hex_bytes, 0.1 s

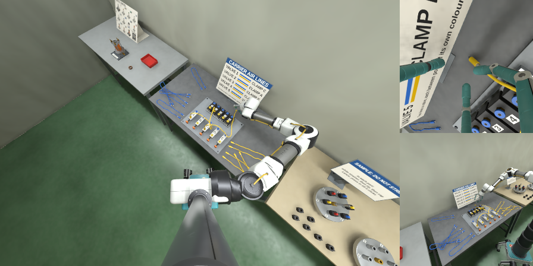R 341 1055 644, -4 90 44, -69 29 -66, 45, tips 0 -47 199, 17 10 199, -17 10 199. Base. Head -2 69. Camera 1144, -1 93 36, 100 1 0

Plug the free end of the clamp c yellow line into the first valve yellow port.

82782686D800800800BED800800800800800800800800800800800800800800
